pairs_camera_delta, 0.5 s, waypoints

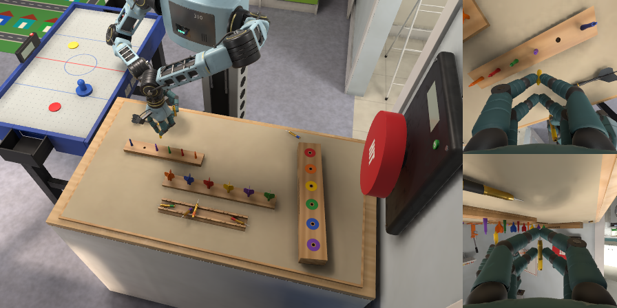R -223 -159 1424, 61 78 -9, 75 -54 38, 0, tips 19 -6 130, 19 7 130, -19 11 131, -19 -10 131. L -250 -95 1348, 0 58 82, -77 -51 37, 1, tips 19 7 131, 19 -10 131, -19 -7 130, -19 5 131. Base. Camera 1142, 0 -58 -81

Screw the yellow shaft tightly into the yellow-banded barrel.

R: position x=+0 y=+0 z=+0 thumb thumb_x=+0 thumb_y=+1 thumb_z=+0 index index_x=+0 index_y=-3 index_z=-1 middle middle_x=+0 middle_y=-5 middle_z=-2 ring ring_x=+0 ring_y=+5 ring_z=-2 | L: position x=+5 y=-28 z=-13 rotation rx=-0.2 ry=-0.5 rz=-1.6 grip=-1 thumb thumb_x=+0 thumb_y=-7 thumb_z=-3 index index_x=+0 index_y=+13 index_z=-6 middle middle_x=+0 middle_y=+8 middle_z=-4 ring ring_x=+0 ring_y=-9 ring_z=-4 | base forward=+0 left=+0 turn_left=+0.0
